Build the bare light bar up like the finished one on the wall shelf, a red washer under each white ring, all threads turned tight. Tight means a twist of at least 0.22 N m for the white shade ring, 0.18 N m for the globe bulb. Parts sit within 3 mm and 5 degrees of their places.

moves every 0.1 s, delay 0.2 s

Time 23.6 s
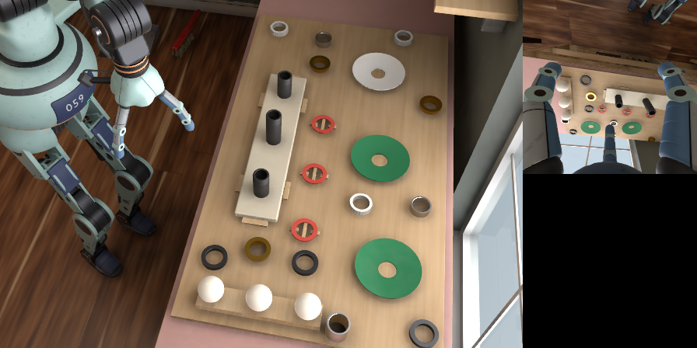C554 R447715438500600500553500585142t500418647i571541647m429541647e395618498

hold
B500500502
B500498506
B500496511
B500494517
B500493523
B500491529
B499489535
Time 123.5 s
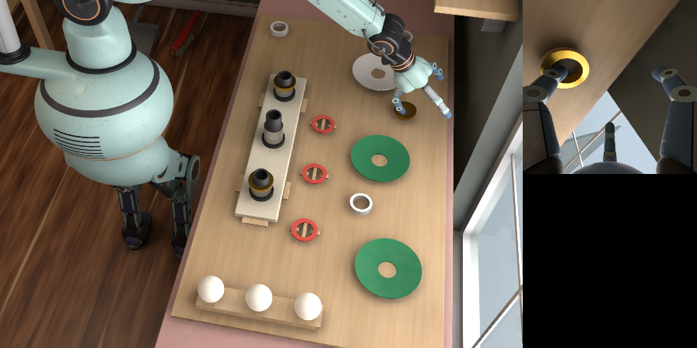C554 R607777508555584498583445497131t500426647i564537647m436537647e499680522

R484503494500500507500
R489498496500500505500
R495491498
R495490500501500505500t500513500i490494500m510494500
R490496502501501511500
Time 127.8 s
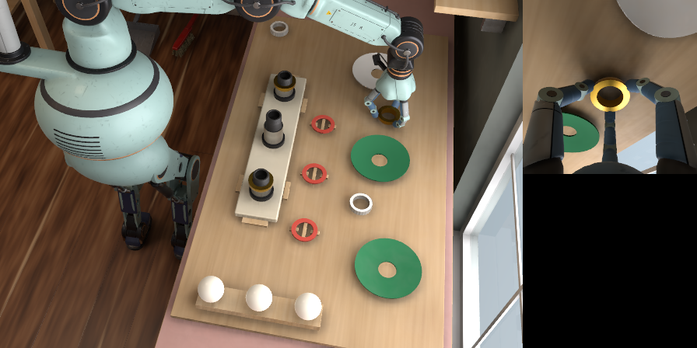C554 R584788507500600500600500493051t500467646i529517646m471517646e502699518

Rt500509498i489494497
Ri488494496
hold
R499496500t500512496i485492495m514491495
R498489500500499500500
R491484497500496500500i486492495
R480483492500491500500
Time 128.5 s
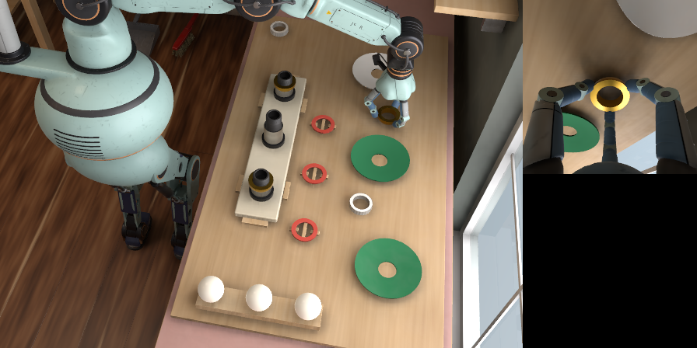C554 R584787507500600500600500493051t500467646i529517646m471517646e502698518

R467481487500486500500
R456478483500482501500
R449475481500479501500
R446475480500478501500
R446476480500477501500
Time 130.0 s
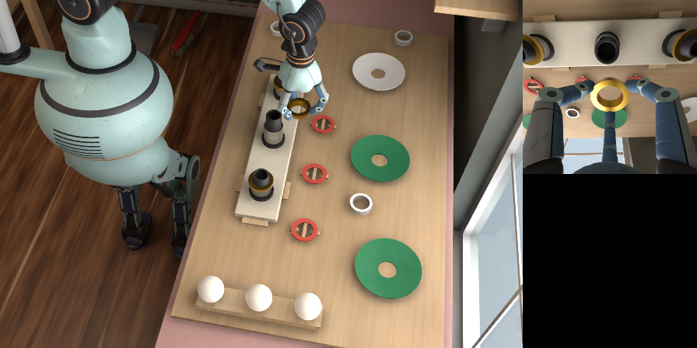C554 R523755484501600500568499574051t500467646i529517646m471517646e468631513

hold
R493501501
R485502502
R477502504
R471504505i486491495m515492494
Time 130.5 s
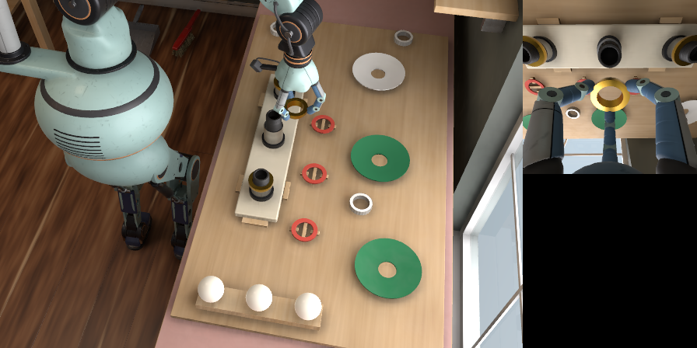C554 R521755484500600500566500575051t500467646i529517646m471517646e467630513

R477508504
R488512502
R495514501
R499515500t500512496i484491495m515491495
R500519500t500513496
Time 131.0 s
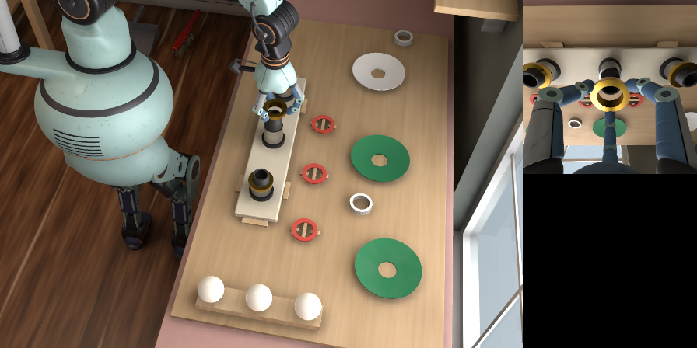C554 R509759486501600500566499575051t500467646i530517646m472517646e463628514

R500521500
R500516500
R500509500t500509497i488493496m511492496
R500503500t500503499i496498499m504497499
Rt500499500i501501500m499501500
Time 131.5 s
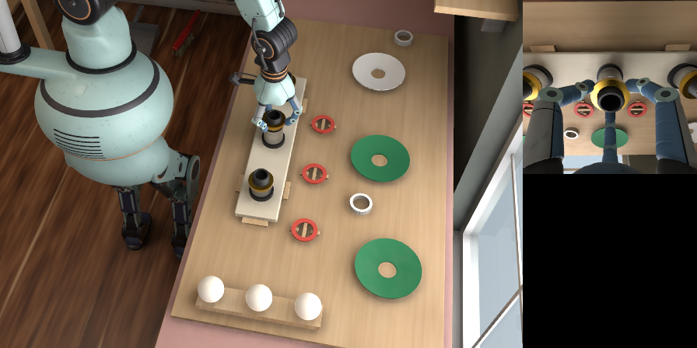C554 R509768486500600501566500575051t500467646i530517646m472517646e469632511

Rt500497500i503502500m497502500
Rt500495500i504502500m496503500
Rt500493500i506503500m494503500
Rt500495500i504502500
Rm497501500
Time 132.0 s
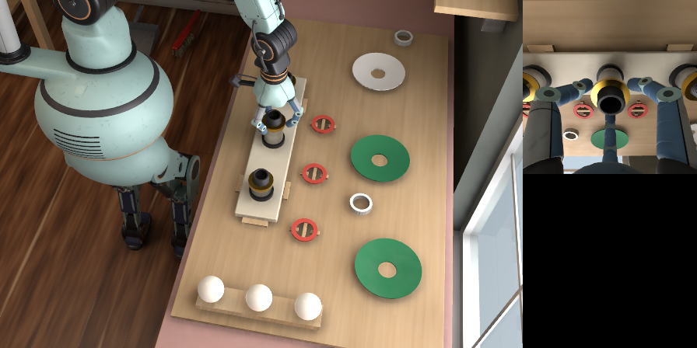C554 R509769486500600500566500575059t500462646i533519647m468520646e469633511

hold
hold
R500494500
R500486500t500493500i505503500m494503500
R503476500t500482500i516509500m484509500
R508472499t500471500i525515500m475514500
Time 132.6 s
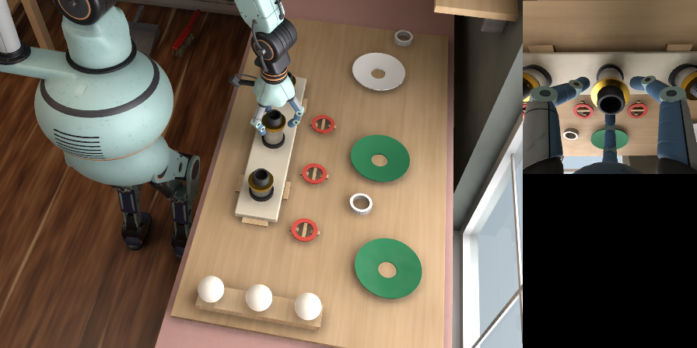C554 R509768486500600500566500575067t500459646i536520646m464521646e469632511

R518480496t500465500i529517500m472516500
R529495493t500471497i527516496m472516496
R542508491i517510495
R550516490t500491496
R554520489
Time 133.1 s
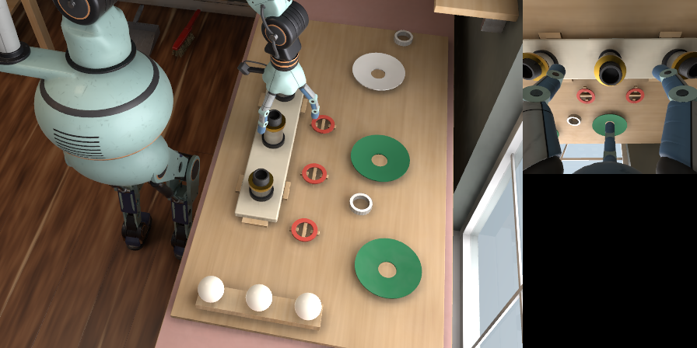C554 R517758484500600500566500575142t500419646i568539647m432539647e466630512

R554521489
R555521489499501499500t500500499m500500499
R556521489t500501500
R555521488500501499500
R553520488
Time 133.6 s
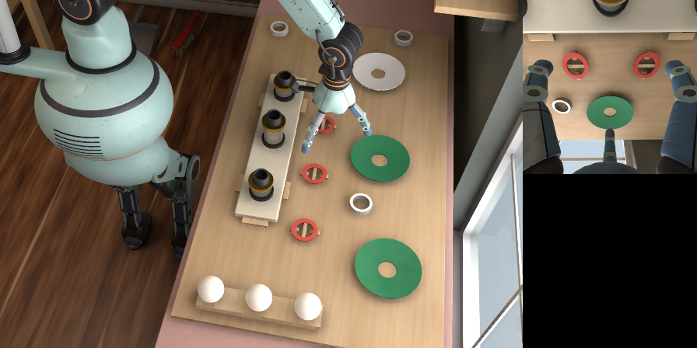C554 R545768478499600500566500575142t500410642i577544643m423545643e484651507

R545517491
R536514493
R525510495
R514506497
R506502498
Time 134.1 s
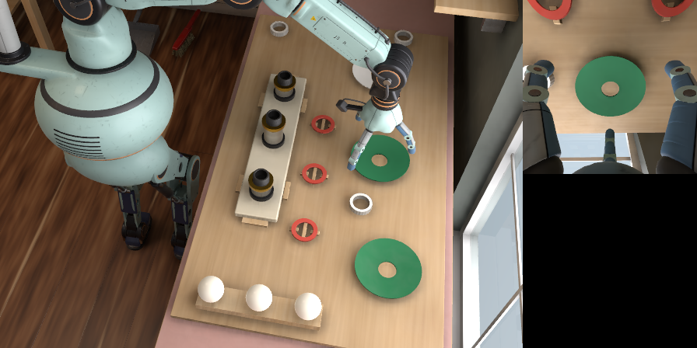C554 R571777473499600500567501574142t500411642i577544643m423544642e496681501

hold
hold
hold
R500505501
R500511501
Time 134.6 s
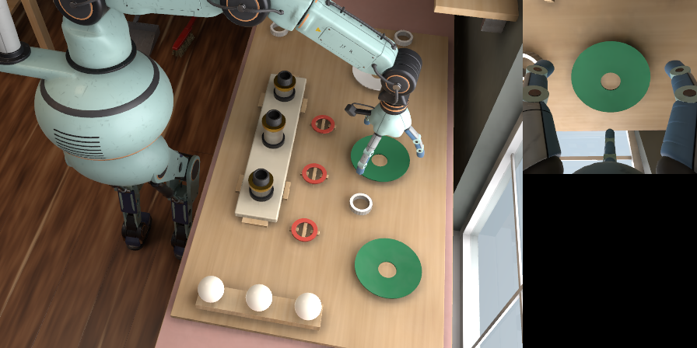C554 R574779472500600500567500574142t500411642i577544643m423544642e497687500

R501517501
R501519501
R500517501
R500510500
R500505500
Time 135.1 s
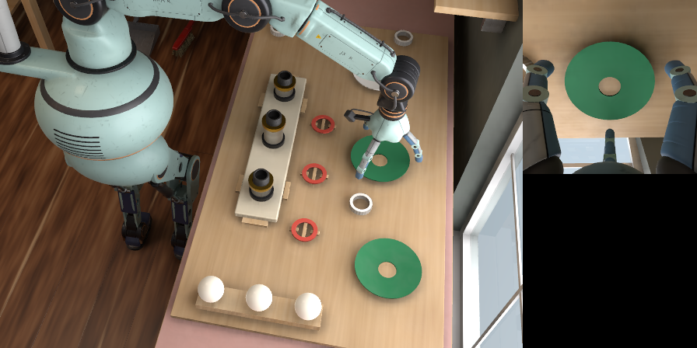C554 R575785472500600500567500574142t500411642i577544643m423544642e498692500

hold
hold
Rt500506504i496498503m504498503
Rt500512504i491495504m509495504
Rt500512504i490495504m509495504
Rt500506501i498499501m502499501
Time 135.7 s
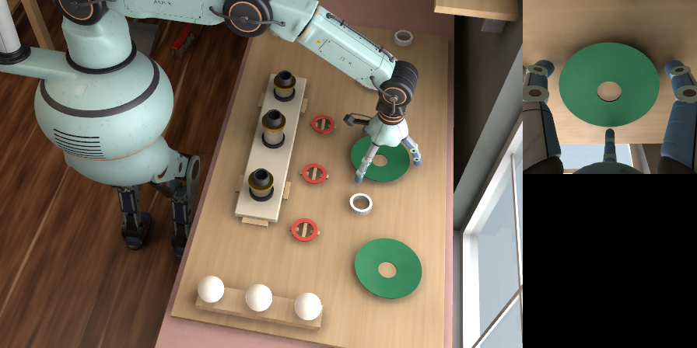C554 R575788473500600500567500574142t500412643i576544643m424544643e498694500

Rt500505502i490494504m510494504
Rt500518505i472484507m527484507
Rt500534505i452472503m547472503
Rt500536504i452472501m547473501
Ri454473501m546475501
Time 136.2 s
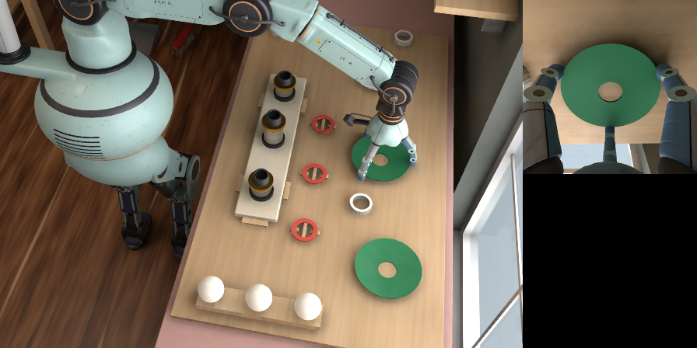C554 R575788473500600500567500574137t500423648i566538648m433538648e498694500

Ri455473501m545476501
Rt500535504i456473502m544477502
Rt500534504i457473502m542477502
Rt500533503i459473502m541477502
R500500500t500532504i460474503m540478503
R499495500m539478503
R498489499t500531504i461474503m539479503
R491482496
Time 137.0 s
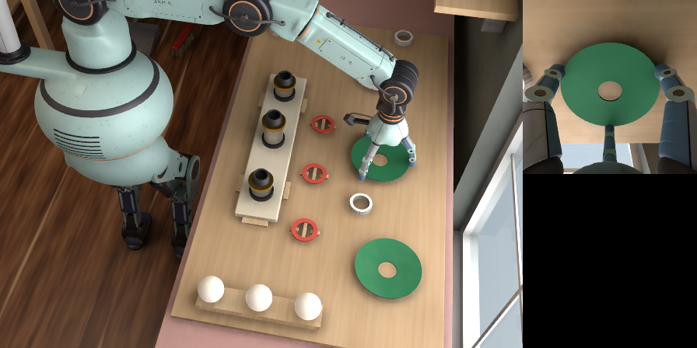C554 R575788473500600500567500574136t500424648i566538648m435537648e498694500

R482477493
R469478489m537478503
R457481485
R450483482
R449483482500499501500
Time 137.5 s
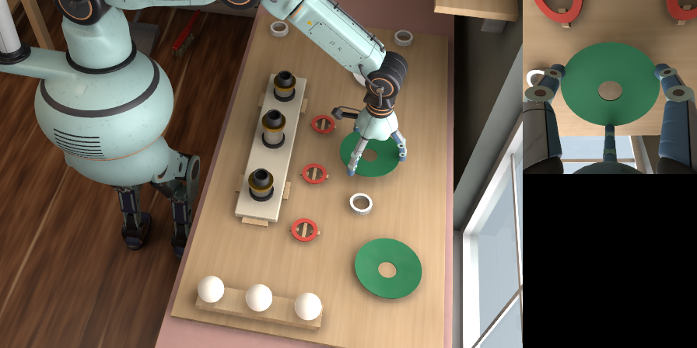C554 R564778469501600500567500574136t500424648i566538648m435537649e495677499

R450483482
R449483482
R449483482
R449482482
R449483482
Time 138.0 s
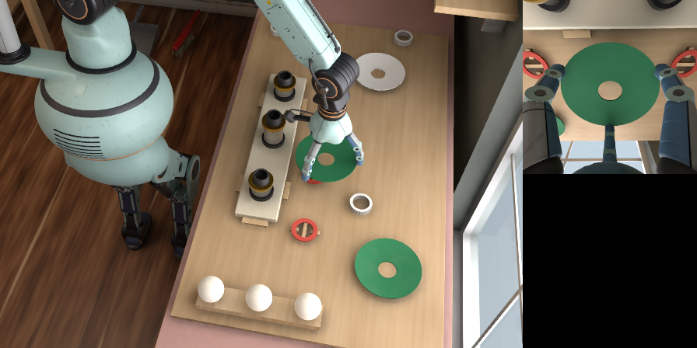C554 R536769459501600500566499575136t500424648i566538648m435537649e482652496

R450483482
R453484483
R458487485500499501500i461474503m536478503
R468496488
R479505492
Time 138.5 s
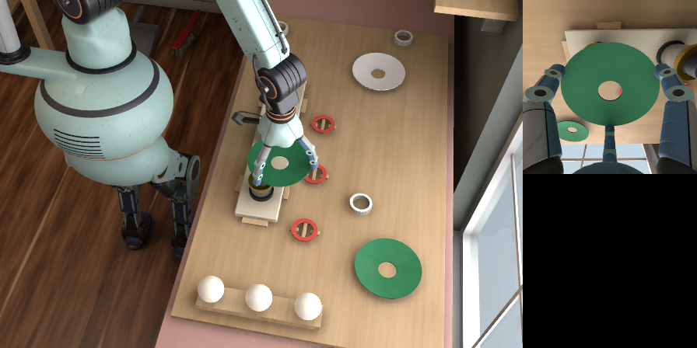C554 R510760450501600500566499575136t500424648i566538648m435537649e466636493

R490509495
R496509498
R499505500
Rt501531504i462473503
hold
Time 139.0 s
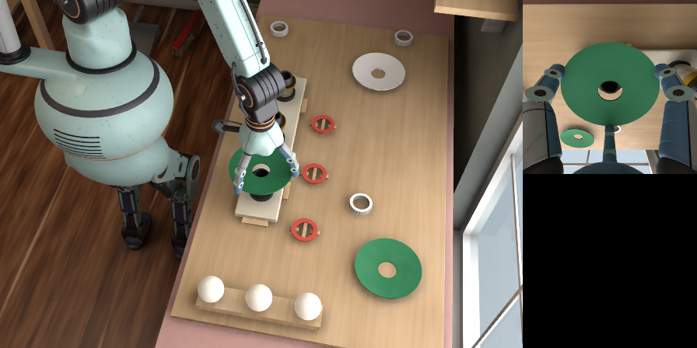C554 R501763447500600500566500575136t500424648i566538648m435537649e462635490

hold
R500504500
R500508500
R500510499
R500510499499500500500
R500512500
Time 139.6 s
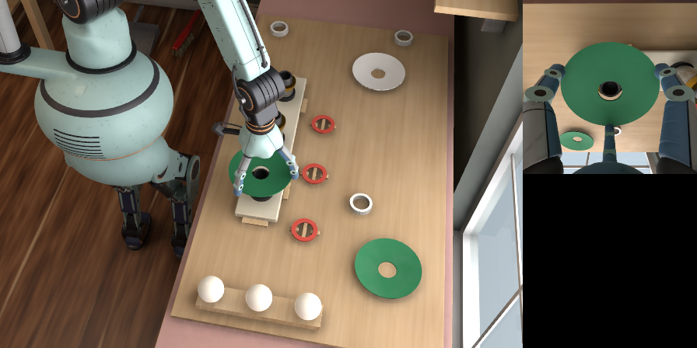C554 R501765447500600500566500575136t500423648i567537648m435537649e464636489

R500512500t501531504i461473503m535477503
R500508500
R500504500t501524504i471479504m526483504
Rt500508502i490493503m509495503
Rt500499500i501501500m499501500
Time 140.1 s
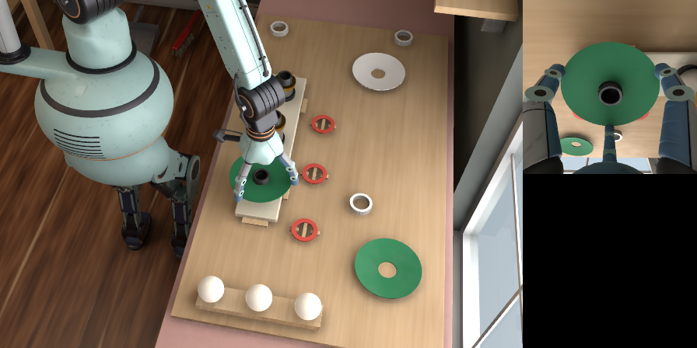C554 R501770447500600500566500575136t500423648i567537648m435537649e466639487

Rt500497500i503502499m498502499
Rt500496500i503502499m497502499
R500500500i502501499
hold
Rt500498498i501501499m498501499
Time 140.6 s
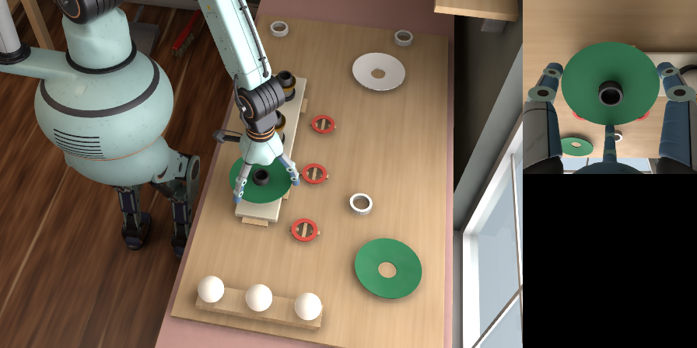C554 R501771447500600499566501575142t500419648i570539647m432539648e466639487

Rt500498498i502502499m497502499
Rt500498498m497502498
hold
Rt500499499i501501499m498501499
hold
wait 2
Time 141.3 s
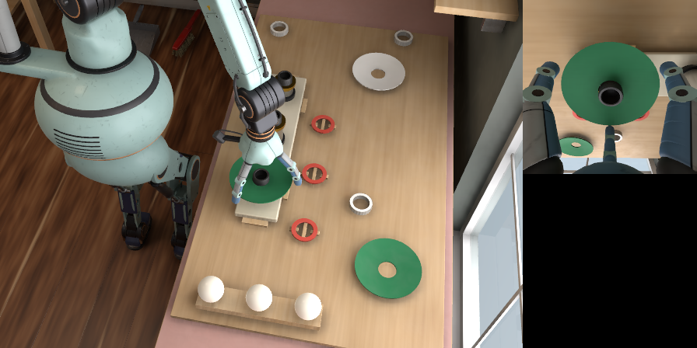C554 R501771447500600499566501575142t500416645i573542645m427542645e466639487

hold
R500495500t500514501i491495501m512493501
R501488501t500515501
R506481503500497500500t500513501i489494501m510494501
R514478507500494500500t500507500i489494500m510494500
R527483512500489500500t500505500i489494500m510494500
R538493517501484500500t500504500i489494500m510495500
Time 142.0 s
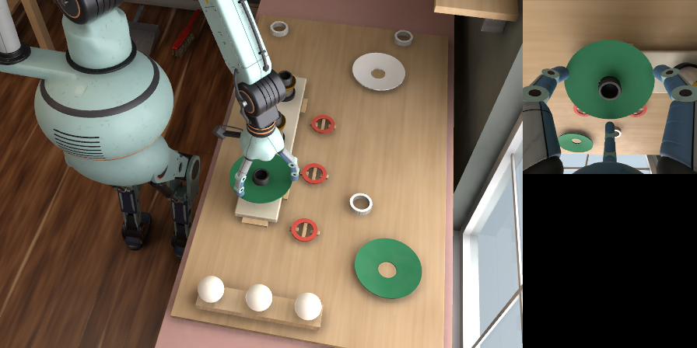C554 R502766448500600499565500576127t500430646i564537646m438536647e465637489

R546501521501480500500t500505500i489494500m510495500
R548508522500479500500t500506500i489494500m510494500
R543519520500482500500t500508500i490494500m510494500
R533529515500486500500t500509500i495497500m504498500
R521532509500491499500t500509500i497498500m503498500
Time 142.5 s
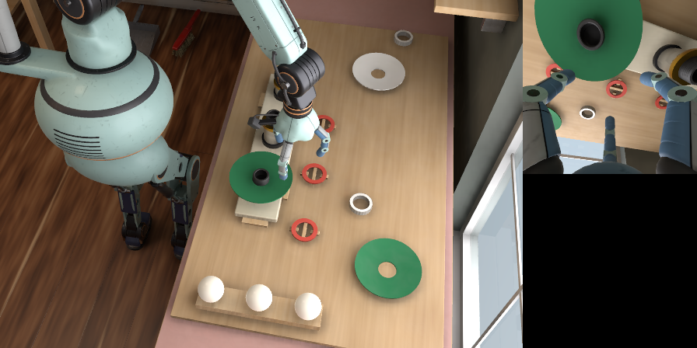C554 R523763457500600500538500592098t500438647i547527646m453527647e473641496

R511531505500495499500t500509500m502499500
R503522502t500499500i495497500m505497499
R501513500t500511499i481489497m519489496
R500505499t500504500i496497500m504497500
R500502500t500503500i505503501m495503501
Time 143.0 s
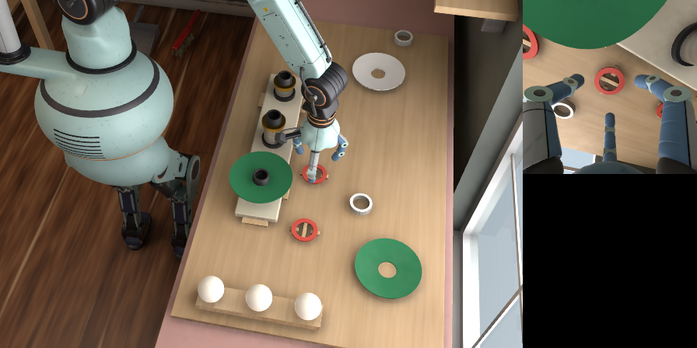C554 R534778462499600500524500597080t500450647i541524646m459524647e483654496

Ri510506501
hold
hold
R500504499
R499510499
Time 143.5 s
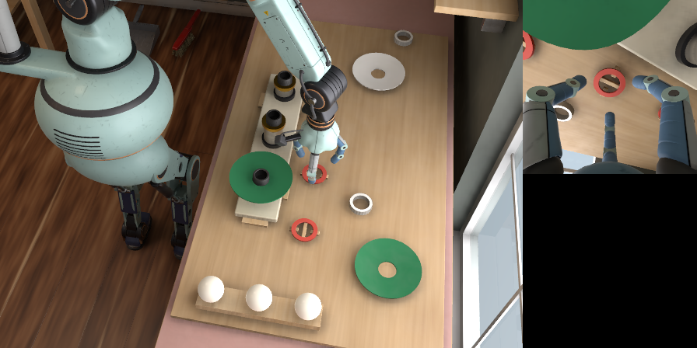C554 R534779462500600500524500597076t500453647i540523647m460523647e483655495

R499516500
R500519500
R500516500
R500510500
R500504500
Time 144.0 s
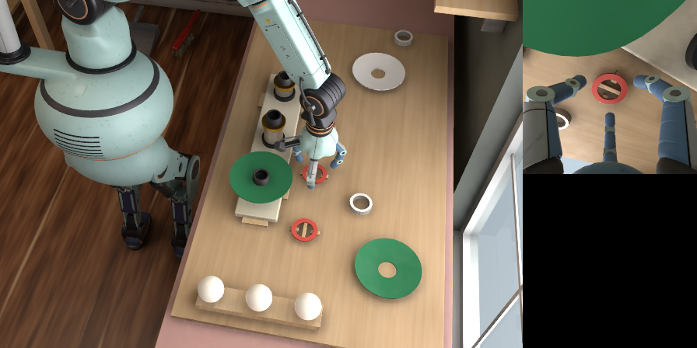C554 R534786461500600500524500597077t500453647i540523646m459524647e485659494

hold
Rt500506500i495497500m505497500
Rt500512500i490494500m510494500
Rt500512500i490494500m510494500
Rt500504499i495497499m506497499
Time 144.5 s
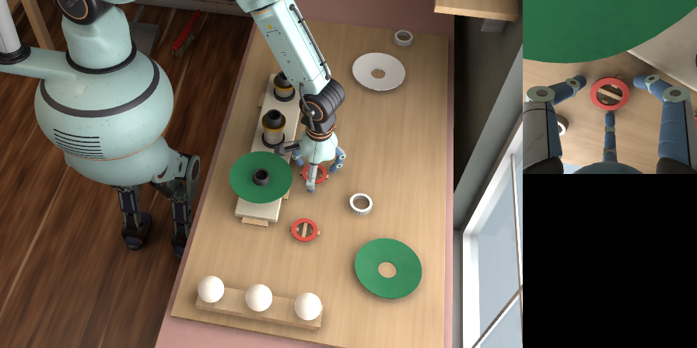C554 R534788461500600500524500597076t500454647i540523646m460523647e486660494

Rt500515496i481489494m519489494
Rt500522492i473484488m528484488
Rt500522492i473485488m527484488
Rt500520493i475487490m524486489
Rt500517494i478488491m521487491
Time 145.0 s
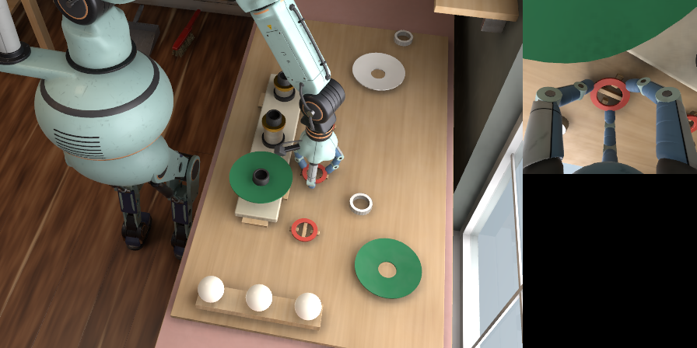C554 R534788461500600500524500597052t500466646i530517646m470517646e486660494

Rt500516495i479489492m520488492
Rt500515496i481489493m518488493
R500499500t500514496i482490494m517489494
R500494500
R499486500t500514496i483491494m516490494
R498475500t500513496
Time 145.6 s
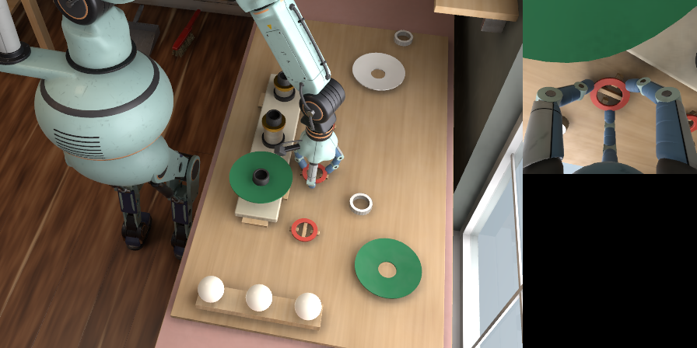C554 R534788461500600500524500597052t500466646i530517646m470517646e486660494

R497464499500501500500i484491495m515490494
R488457494500505500500
R477456489501510500500
R464465484501516500500
R454477480500519501500i484492495m515491495
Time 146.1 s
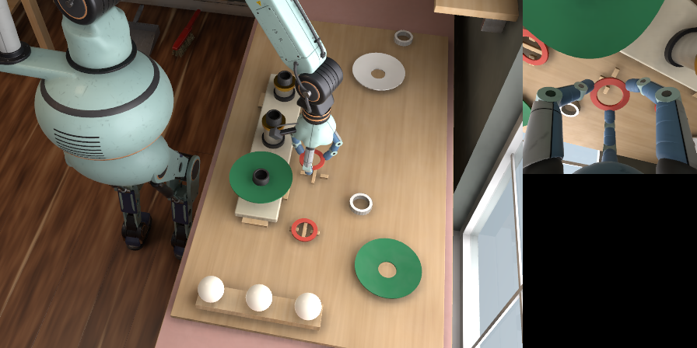C554 R530770460500600500529500596053t500466646i530517646m470517646e480649496

R452486478500520501500
R455493479500520501500
R464502483500516501500t500512496
R474508489500511501500
R487511494500506501500
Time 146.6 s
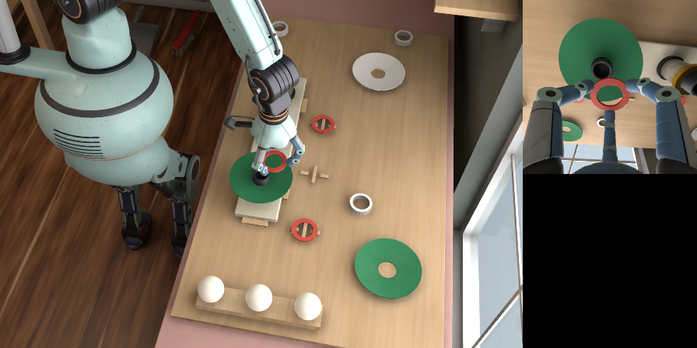C554 R506761449500600500560500580053t500466646i530517646m470517646e465635492

R495511498
R499507499
Rt500513496i484491494m515490494
hold
hold
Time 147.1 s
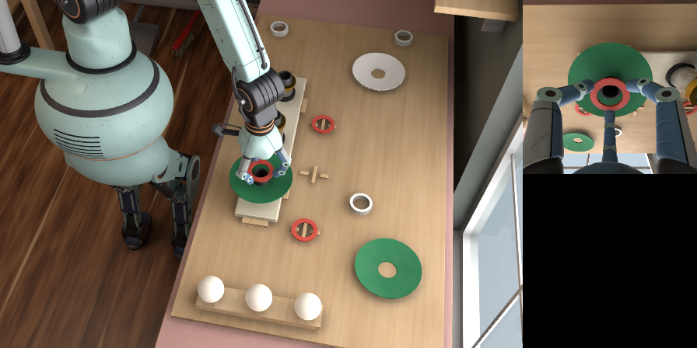C554 R501765447500600500566500575053t500466646i530517646m470517646e464636489

R501504500
R501508501
R500510501
R500509500
R500506500
R500504500t500510497i488492496m512492496
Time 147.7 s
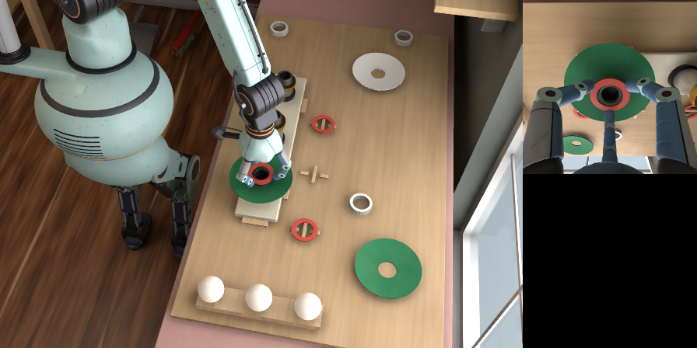C554 R501769447499600500566500575053t500466646i530517646m470517646e465638488

R500501500t500503499i496497499m504497499
Rt500499500i501501500m499500500
Rt500497500i503502500m497502500
Rt500495500i504503500m496502500
Rt500493500i505503500m495503500
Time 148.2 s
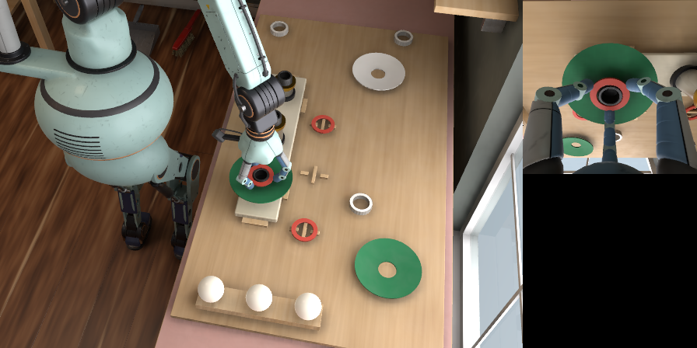C554 R501770447500600500566500575056t500464646i531518646m468518646e466639487

Rt500495500
R500499500t500494500i505503500m495503500
R500494500t500484500i514508500m486509500
R501486501t500473500i524514500m477514500
R504476505t500465500i531518500m470518500
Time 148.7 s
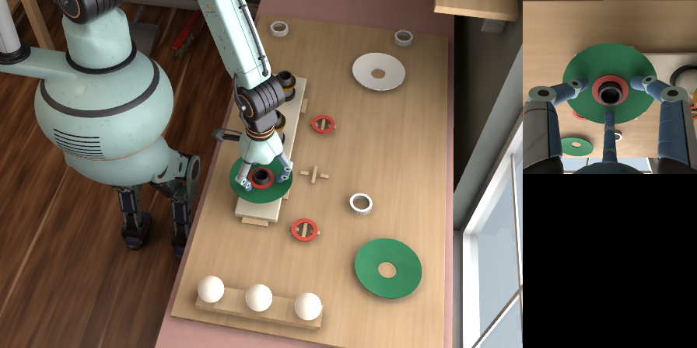C554 R501770447500600500566500575069t500457646i537521646m463521646e466639487

R508469510t500470497i529517496m471517496
R516472521m481511495
R525479531t500491497
R532491539500500500500t500495498
R535502543
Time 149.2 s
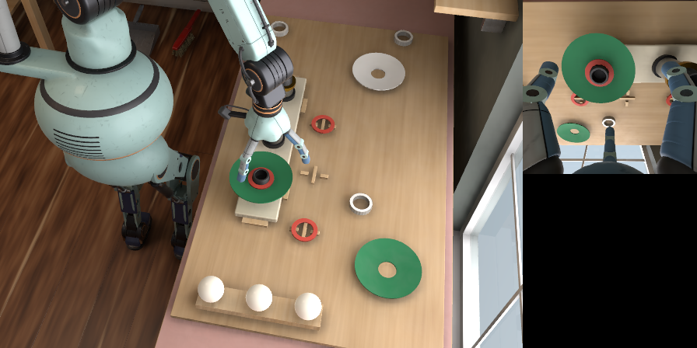C554 R506756454500600500566500575142t500414644i575543644m425543644e462632494

R536507545
R537508545t500501500
R537508546
R536508546
R536508545
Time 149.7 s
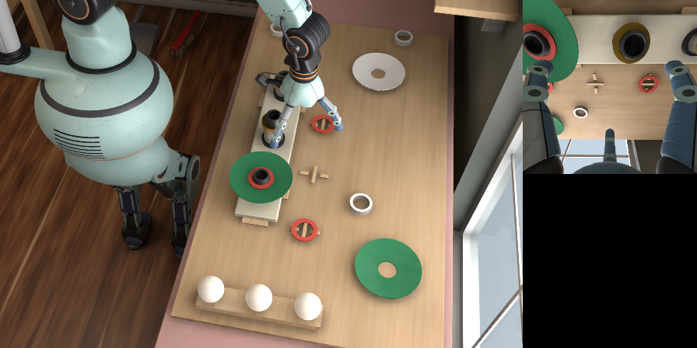C554 R526758477499600499566501575142t500411643i576544643m423545643e470635507

R536508544
R537508545
R536508545
R536508545
R536508545
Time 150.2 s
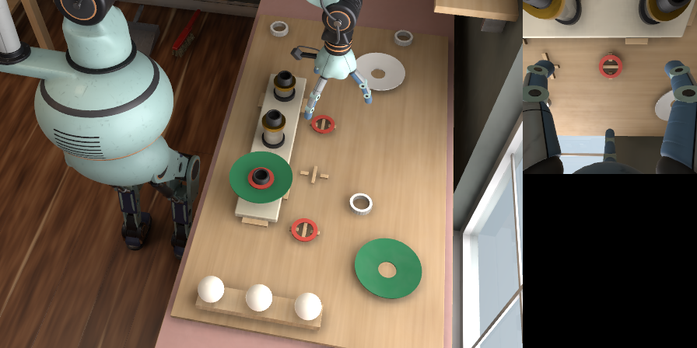C554 R546762502499600499566501575142t500411643i576544643m423545643e481643520

R536508545501499499500
R536508545
R536508544501500499500
R536508545
R534510543
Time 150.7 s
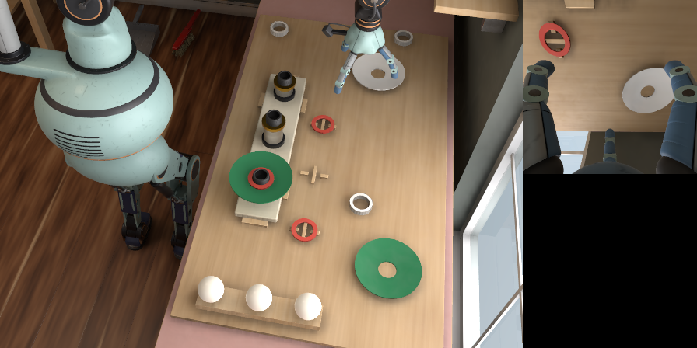C554 R566766526499600499565501576142t500411643i576544643m423545643e490658531

R531513538
R523519528
R515524517
R507520508
R503513502
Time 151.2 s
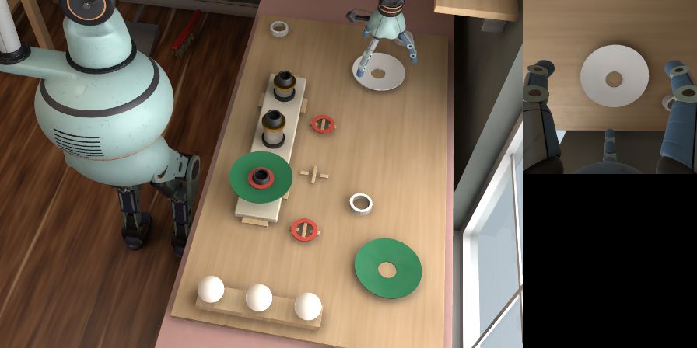C554 R581773545499600499566501575142t500411643i576544643m423545643e499683539

R501506500
hold
hold
R500505500
R500510500
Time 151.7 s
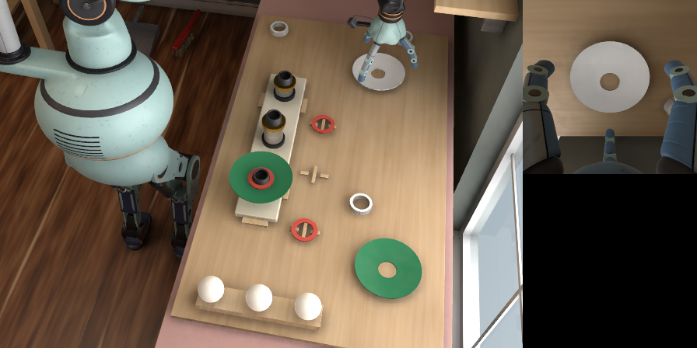C554 R583779547500600500566500576142t500411643i576544643m423545643e500691539

R500516501
R500520501
R500516500
R500510500
R500504500
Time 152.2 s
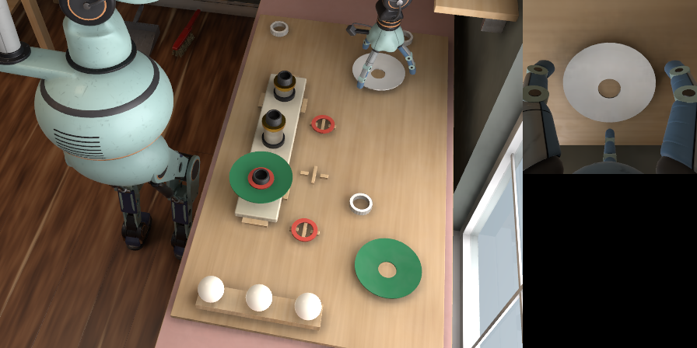C554 R582786547500600500566500576142t500411643i576544643m423545643e500695539

hold
hold
Rt500506503i495497503m505497503
Rt500512504i490494504m510494504
hold
Rt500507502i493496502m508496502
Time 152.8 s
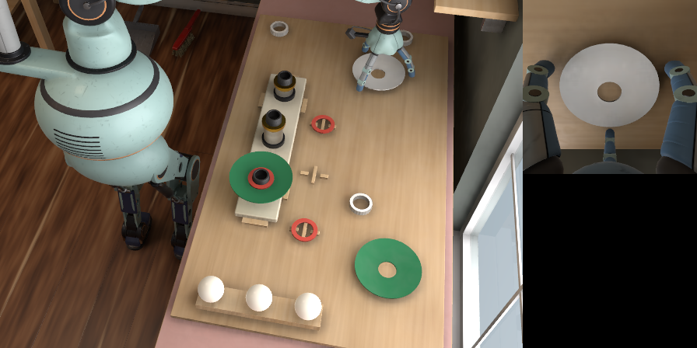C554 R583788547500600500566500576142t500412643i576544643m424544643e501697539

Rt500503500
Rt500503501i483490504m517490504
Rt500518505i463479504m536478504
Rt500527505i454474501m545474501
Rt500524505i464480503m536481503
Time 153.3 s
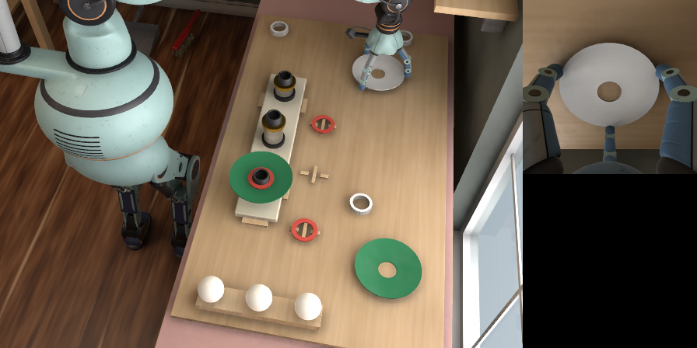C554 R583788547500600500566500576138t500422646i567538647m434539646e501697539

Rt500519504i470484503m530485503
Rt500517504i473485503m527487503
Rt500515504i476487504m524489504
Rt500513504i479488504m521490504
R500500500t500511503i482490504m518492504
R500494499t500512503i483490503m517492503
R498488497t500513503i481489503m518491503
R490484491t500515503i479488503m520489503
R479483483t500514503m519489503
